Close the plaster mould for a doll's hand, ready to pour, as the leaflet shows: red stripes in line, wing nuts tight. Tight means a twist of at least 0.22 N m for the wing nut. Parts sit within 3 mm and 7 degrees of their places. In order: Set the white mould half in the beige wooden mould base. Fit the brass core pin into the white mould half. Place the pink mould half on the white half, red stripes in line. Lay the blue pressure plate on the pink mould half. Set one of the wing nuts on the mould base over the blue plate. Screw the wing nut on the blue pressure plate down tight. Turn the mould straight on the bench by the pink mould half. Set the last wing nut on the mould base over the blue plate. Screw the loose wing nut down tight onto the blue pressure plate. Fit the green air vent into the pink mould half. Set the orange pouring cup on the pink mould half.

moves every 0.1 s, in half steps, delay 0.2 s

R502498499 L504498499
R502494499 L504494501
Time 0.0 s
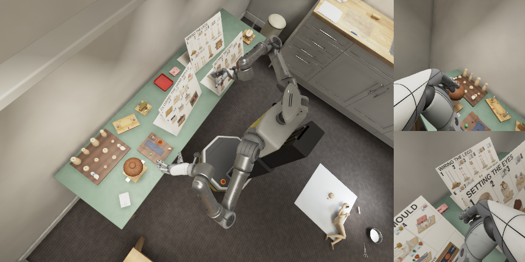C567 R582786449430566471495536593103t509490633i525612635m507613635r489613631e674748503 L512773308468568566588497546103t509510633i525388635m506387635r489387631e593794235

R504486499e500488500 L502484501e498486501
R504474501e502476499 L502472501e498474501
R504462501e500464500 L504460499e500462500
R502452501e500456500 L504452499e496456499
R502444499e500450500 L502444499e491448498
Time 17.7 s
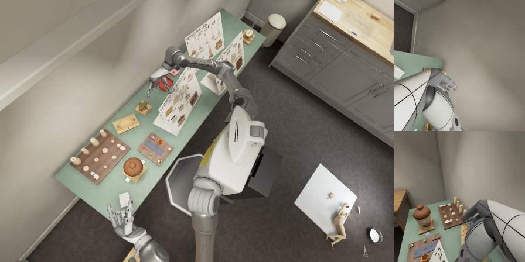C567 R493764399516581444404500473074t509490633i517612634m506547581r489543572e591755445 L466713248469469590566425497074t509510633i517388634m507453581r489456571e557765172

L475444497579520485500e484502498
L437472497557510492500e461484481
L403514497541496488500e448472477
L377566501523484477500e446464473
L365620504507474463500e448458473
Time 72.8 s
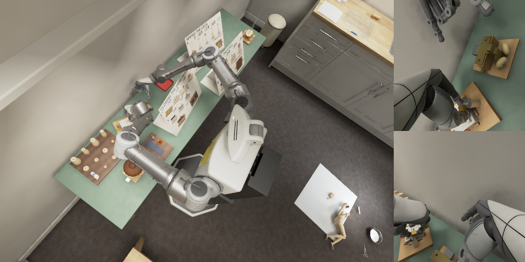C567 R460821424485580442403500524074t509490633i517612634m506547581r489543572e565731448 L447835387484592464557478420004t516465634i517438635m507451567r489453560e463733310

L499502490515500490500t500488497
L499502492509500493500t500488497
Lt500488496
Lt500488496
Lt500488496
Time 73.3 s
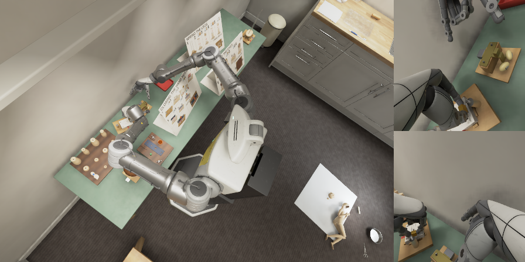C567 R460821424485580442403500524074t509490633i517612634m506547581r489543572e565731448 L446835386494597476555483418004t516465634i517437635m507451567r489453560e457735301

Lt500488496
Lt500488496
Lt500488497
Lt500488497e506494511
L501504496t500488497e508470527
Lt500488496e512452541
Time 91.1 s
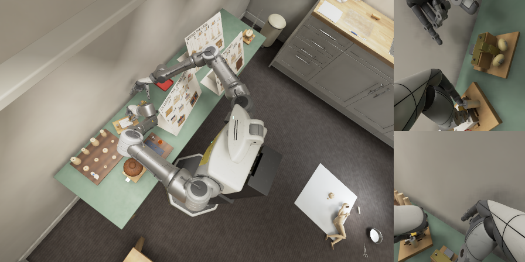C567 R460821424485580442403500524074t509490633i517612634m506547581r489543572e565731448 L448835387466586463560490421004t516464634i517437636m507451567r489453560e466736313

L501500492518502496500t499489497
L499500490517500492500t499489497
L497498490516500486500t499489497e479502466
L497498490518500481500t499489497e479502467
L495498491517500479500t499490497i502512496
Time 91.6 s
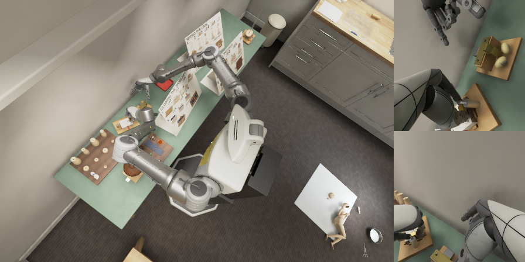C567 R460821424485580442403500524074t509490633i517612634m506547581r489543572e565731448 L448835386468592476559500419003t516464634i517437636m507451567r489453560e461737306

L495500491515500480500t499490497
L495500493512500482500t498490497
L495500493510500485500t498491497
L495500493508500487500t498491497i501512496
L497500494507500491500t498491497
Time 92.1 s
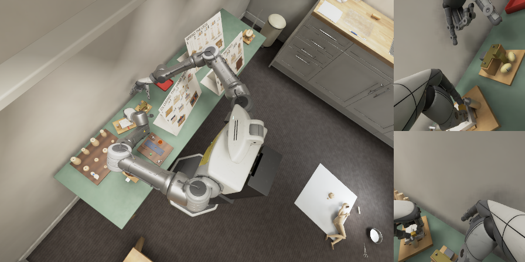C567 R460821424485580442403500524074t509490633i517612634m506547581r489543572e565731448 L447835386483598489559501419003t516463634i518436636m507451567r489453560e456737296

Lt498491497
Lt498491497
Lt498491497
Lt498491497
Lt498491498
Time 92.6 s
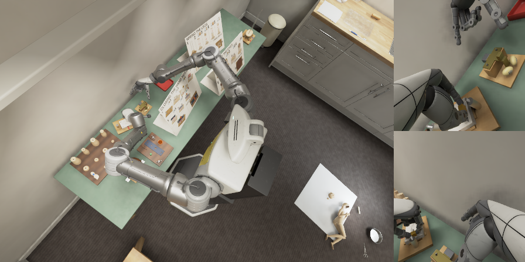C567 R460821424485580442403500524074t509490633i517612634m506547581r489543572e565731448 L447835385490599493559500420003t516463633i517436636m507451567r489453560e455738293

Lt498491498
Lt498491498
Lt498491497
Lt498491497
Lt498491497
Lt498491498
Lt498491498
Lt498491498
Lt498491497
Lt497491497
Lt497491497
Lt497491498
Lt497491498i502513496
Lt497491498
Lt497491497
Lt497492497
Lt497492497i502512496
Lt497492498
Lt497491498i502513496
Lt497491497
Lt497491497
Lt497491497
L501500496498500502500t497492498
L504500497t497491497i502513495
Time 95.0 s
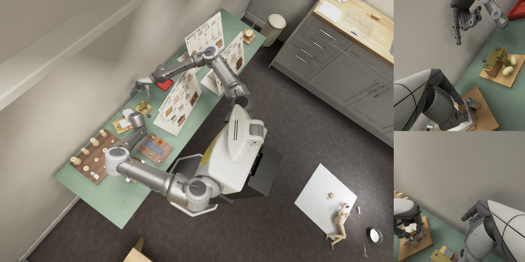C567 R460821424485580442403500524074t509490633i517612634m506547581r489543572e565731448 L447835385490599493559500420003t516463633i517436636m507451567r489453560e455738293

L504500497498500502500t497491497
L504500497t497491497
L504500497502500498500t497491498
L502500498505500495500t497491498
L501500496507500491500t497491498
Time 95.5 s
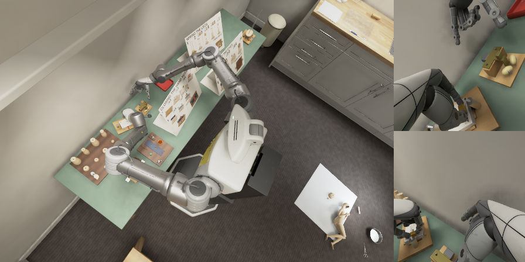C567 R460821424485580442403500524074t509490633i517612634m506547581r489543572e565731448 L447835385489599492559500420003t516463633i517437636m507451567r489453560e455737294

L499500494507500489500t497491497
L497500494508500487500t496491497
L497502494507500489500t496492498
L499502496505500493500t496491498
Lt496491498
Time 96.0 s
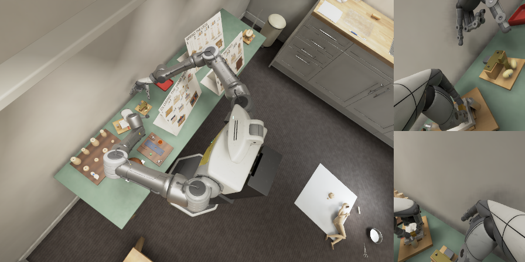C567 R460821424485580442403500524074t509490633i517612634m506547581r489543572e565731448 L447835385498600497559499419003t516463633i517437636m507451567r489453560e454738290

L501502496t496491497
Lt496491497
Lt496492497
Lt496492498
Lt496492498
Lt496492498
Lt496492498
L502498498t496492498
Lt496492498
Lt496492497
Lt496491497
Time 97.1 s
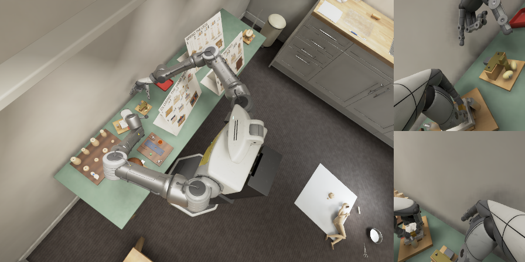C567 R460821424485580442403500524074t509490633i517612634m506547581r489543572e565731448 L447835385500600499559499419003t516463634i517436636m507451567r489453560e453739288

Lt496491497
Lt496491498
Lt496491498
Lt496491497
Lt496492497i502512496
Lt498497499i501506498
Lt500500501i500499500
Lt500501500
hold
Lt500502500i500500499
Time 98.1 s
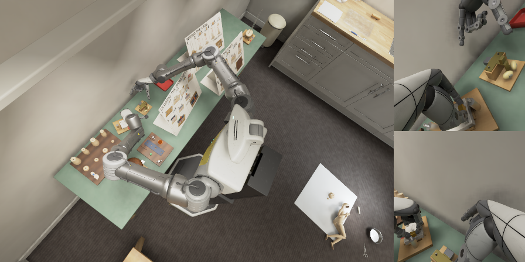C567 R460821424485580442403500524074t509490633i517612634m506547581r489543572e565731448 L447835385499600499559499419004t516464634i517436636m507451567r489453560e453739288

Lt500503500i500499499
Lt499505501i499497500
Lt499506501
L501490496t499507501
L501478496
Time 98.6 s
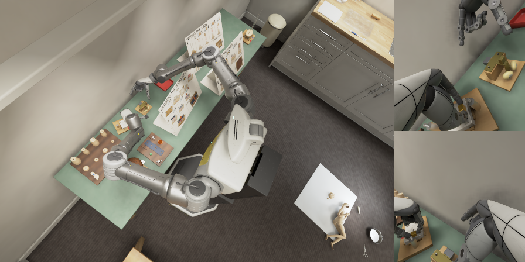C567 R460821424485580442403500524074t509490633i517612634m506547581r489543572e565731448 L447835385499600499559499419006t516464633i517433635m507451567r489453560e453739288

L499470496t499507501
L499470496t500499500i500499500m500501505r500502505
L502478498r500503507
Lm500501508r500503507
Lr500501506
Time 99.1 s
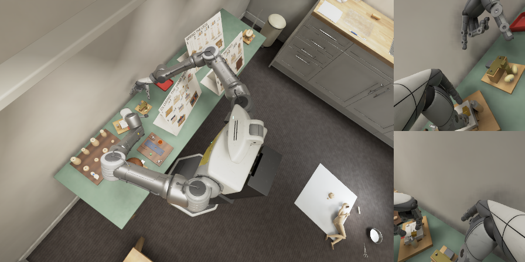C567 R460821424485580442403500524074t509490633i517612634m506547581r489543572e565731448 L447830385500600499559499419014t515471634i516431636m507452568r489454561e452736287

Lm500500503
L501498496m500500502r500500503
Lm500500502
hold
Lm499500502
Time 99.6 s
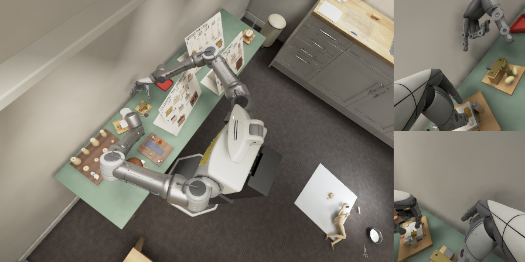C567 R460821424485580442403500524074t509490633i517612634m506547581r489543572e565731448 L447829385499600499559499419011t515469634i516430636m507453576r489456571e452735287

Lm499500502
Lm500500502
Lm500500502
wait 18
L493500507
L486504516
L486508516
L491512511
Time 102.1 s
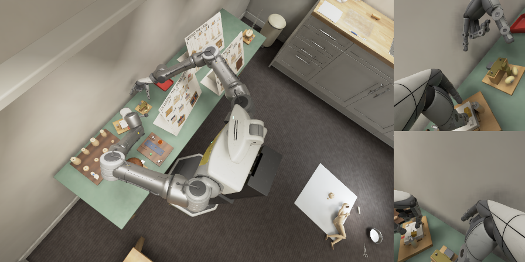C567 R460821424485580442403500524074t509490633i517612634m506547581r489543572e565731448 L446829385499600499559499419011t515469634i516430636m507453580r489456571e452735288

L494508503
hold
hold
hold
hold
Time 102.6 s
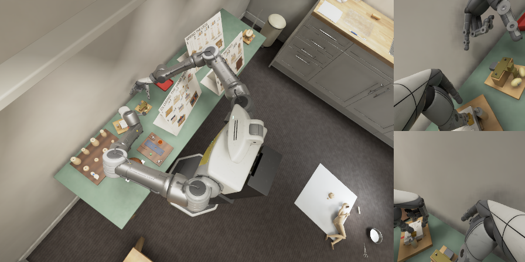C567 R460821424485580442403500524074t509490633i517612634m506547581r489543572e565731448 L444832388500600499559499419011t515469634i516430636m507453580r489456571e453737290

hold
L502500498
L502504498
L502508500
L502508500
L501508496e505504507
L503506492
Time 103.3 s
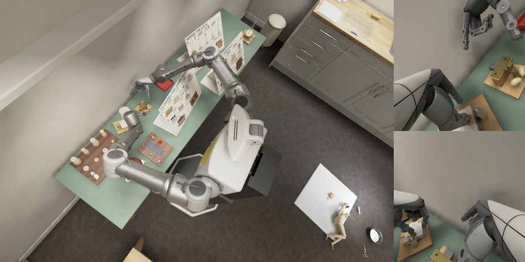C567 R460821424485580442403500524074t509490633i517612634m506547581r489543572e565731448 L444832388499600499559499419011t515469634i516430636m507453580r489456571e454738291

L505504489
L503506492
hold
L501506496t499504502
hold
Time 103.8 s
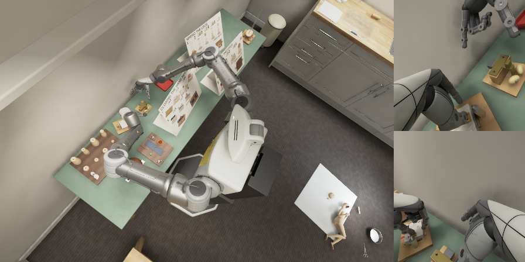C567 R460821424485580442403500524074t509490633i517612634m506547581r489543572e565731448 L444834388500600499559499419008t516466633i516430636m507453580r489456571e454738291

Lt499505502
L500500498t499506501
hold
Lt499506501
Lt499505501
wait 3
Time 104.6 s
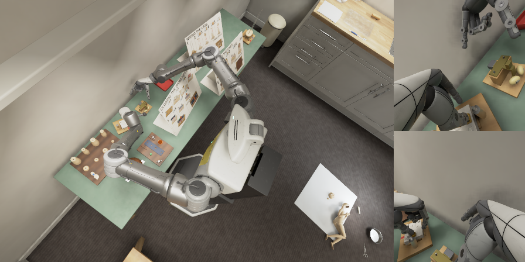C567 R460821424485580442403500524074t509490633i517612634m506547581r489543572e565731448 L444834388500600499559499419011t515469635i516430636m507453580r489456571e454738291

R501498496 L503488494
L507476489t500502500
L512474484t500499500
L515482480t501497499
L512492484
hold
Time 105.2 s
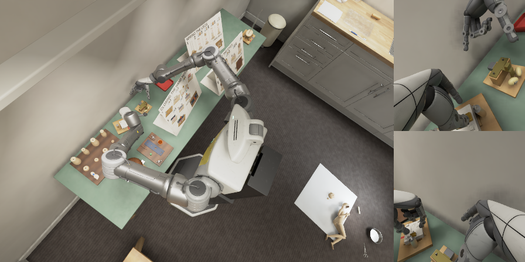C567 R460821424486580442403500524074t509490633i517612634m506547581r489543572e565731448 L445830387499600499559499419014t515472635i516430636m507453580r489456571e452736289

Lt500499500
hold
hold
hold
hold
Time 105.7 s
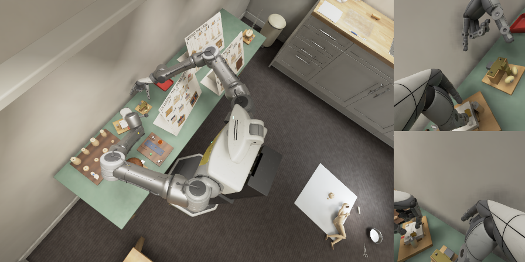C567 R460821424485580442403500524074t509490633i517612634m506547581r489543572e565731448 L447830385499600499559499419011t515469634i516430636m507453580r489456571e452735287

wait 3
R501478496 L501480496
R505454493 L501458496
R513424488 L500428498e486442500
R520406483 L502410498e484424502
R526392480 L502394498e486414498
R531388476 L504388497e489412493
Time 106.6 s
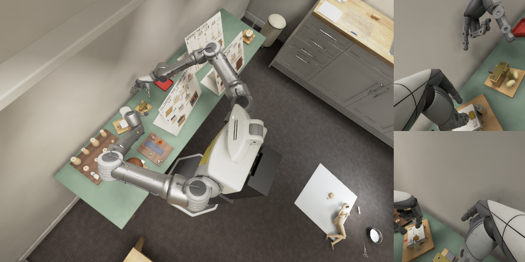C567 R461813424485580442403500524074t509490633i517612634m506547581r489543572e565722450 L447822385499600499559500419011t515469634i516430636m507453580r489456571e450729286

R533386473 L500384498
R532388471 L500386498
R531394474 L502392498e499416494
R529402474 L502400498e503420495
R523424479 L502424498e506438499
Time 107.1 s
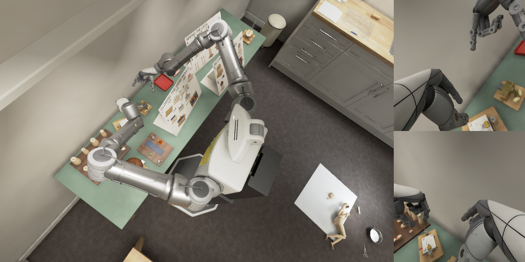C567 R467788421484580443403499525074t509490633i517612634m506547581r489543572e566686448 L447797385499600499559500419011t515469634i516430636m507453580r489456571e447707283

R518448481 L502448498e506458503
R508474487 L500474498
R503490492 L500490498
hold
hold
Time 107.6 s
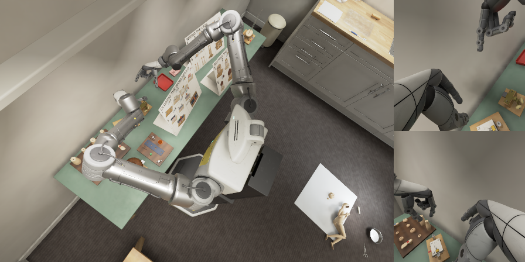C567 R473768417485580442403500525074t509490633i517612634m506547581r489543572e573672445 L447777385499600499559500419011t515469634i516430636m507453580r489456571e448693282

hold
hold
hold
R501498494 L501498496
hold
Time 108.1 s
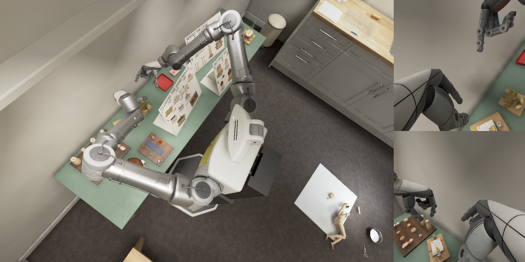C567 R473768417485580442403500524074t509490633i517612634m506547581r489543572e573672446 L447777385499600499559499419011t515469634i516430636m507453580r489456571e448692282

hold
hold
hold
B501496495
B502487486
B504475474
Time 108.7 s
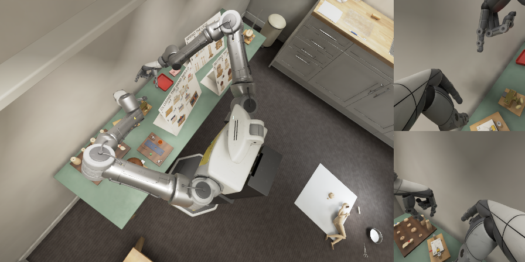C567 R474768417485580442403500524074t509490633i517612634m506547581r489543572e573672445 L447777385499600499559499419011t515469634i516430636m507453580r489456571e448692282

B505464462
B506455452
B506447443
B507441436
B507437432
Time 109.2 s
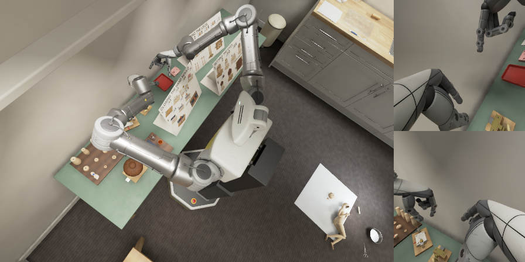C567 R495768445479580445407500536074t509490633i517612634m506547581r489543572e594672459 L465777417500600499549499413011t515469634i516430636m507453580r489456571e452692310

B507434430
L503498497 B507434429
B507437432
B507442437
B506447443
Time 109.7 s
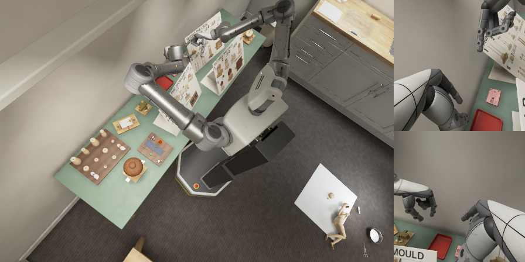C567 R550768493465580451419500558074t509490633i517612634m506547581r489543572e647672482 L513777473499600499526499403011t515469634i516430636m507453580r489456571e473692371

B506456452
B505466463
B503477475
B501488487
hold
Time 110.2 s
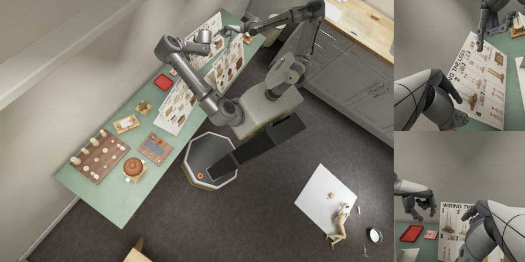C567 R594768519457580458430500571074t509490633i517612634m506547581r489543572e691671491 L555777505498600499509499400011t515469634i516430636m507453580r489456571e500692414

hold
hold
hold
hold
hold
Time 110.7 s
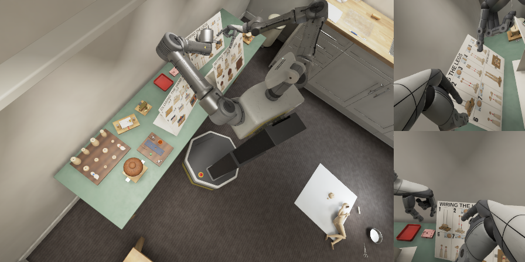C567 R596768519457580459431500572074t509490633i517612634m506547581r489543572e696671491 L557777506499600499507499400011t515469634i516430636m507453580r489456571e503692419

hold
hold
hold
hold
hold
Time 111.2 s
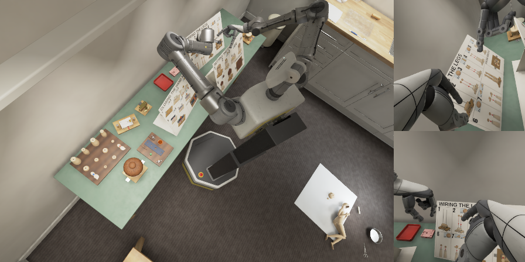C567 R597768519457580459431500572074t509490633i517612634m506547581r489543572e697672491 L558777507499600499507499400011t515469634i516430636m507453580r489456571e504692419

hold
hold
hold
hold
hold
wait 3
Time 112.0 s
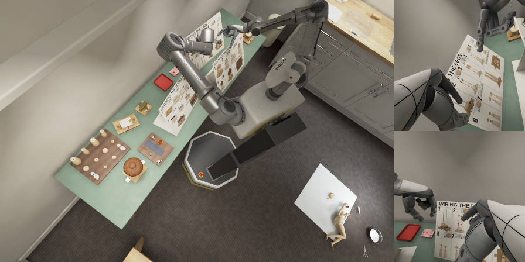C567 R597768519457580459431500572074t509490633i517612634m506547581r489543572e697672491 L558777507499600499507499400011t515469634i516430636m507453580r489456571e504692419

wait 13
L491482495500502500500
L476472494501508502500t500504500i500497500
L448492491503518503500t499507500i500493500
L417526488502528506500t499510500i500490500
L402552486502532506500t498511500i499489500e459524461
L399562485504534507500t498511500i499489500e462530464
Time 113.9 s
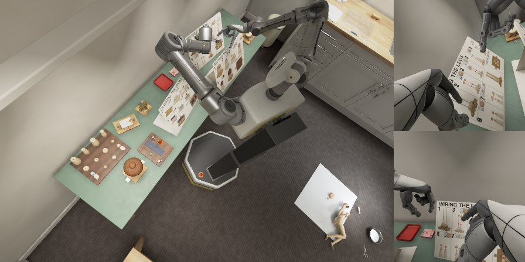C567 R597768519457580459431500572074t509490633i517612634m506547581r489543572e697672491 L553774506497600500501500400015t515472634i517427636m507453580r489456571e501690416

L402564488505532506500t498511500i500489500e470530470
L403564487505532506500t498511499i500489499
L402566486502534506500t498511499i500489499
L405564486502534506500t498511500i500489500
L410568486505532506500t498511500i500489500
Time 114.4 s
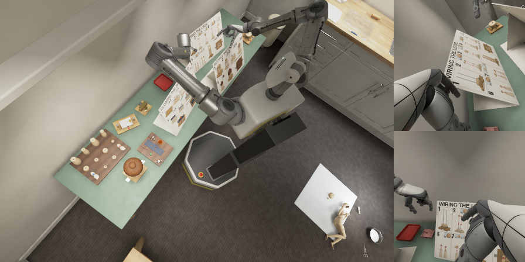C567 R597768519457580459431500572074t509490633i517612634m506547581r489543572e697672491 L527790503492600504472502404041t512488634i516409636m507453580r489456571e491697406

L425572485505528506500t498508500i500492500
L460580484502522506500
L497584484501514504500
L528582484
L542574485
